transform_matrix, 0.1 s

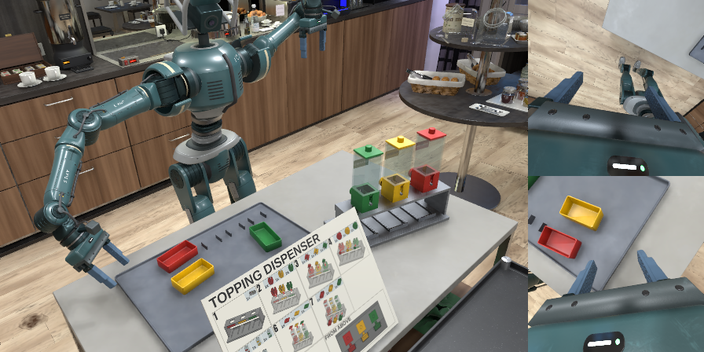R 366 -685 103, 49 33 -81, 55 -83 -1, 73. L 301 292 430, 0 0 -100, 0 -100 0, 110. Base. Camera 1203 -1037 831, -58 64 -50, 77 64 -6
right matrix: 0.675 0.554 0.486 0.366 0.445 -0.832 0.330 -0.685 0.588 -0.006 -0.809 0.103; gripper: 0.073
left matrix: 1.000 0.001 0.000 0.301 0.001 -1.000 0.000 0.292 0.000 0.000 -1.000 0.430; gripper: 0.110
base: 0.000 0.000 0.000

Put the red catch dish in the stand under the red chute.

right matrix: 0.448 0.835 0.319 0.366 0.674 -0.549 0.494 -0.626 0.588 -0.006 -0.809 0.097
left matrix: 1.000 0.001 0.000 0.300 0.001 -1.000 0.000 0.291 0.000 0.000 -1.000 0.430
